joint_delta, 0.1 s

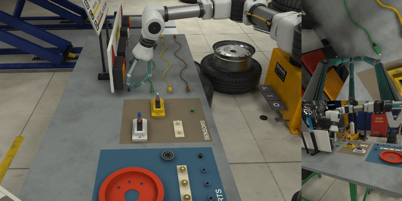R joints 85 84 -84 89 -99 69 71, 562 -552 36, 31 -10 -95, -40 89 -22, 15, tips 0 -14 200, 12 7 199, -12 7 200. Torso joints 289. Base. Camera 526 481 652, -3 -83 -56, -100 5 -1

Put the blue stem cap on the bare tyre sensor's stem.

R516483467482495480488501t500500500i500500500m500500500 B500500500
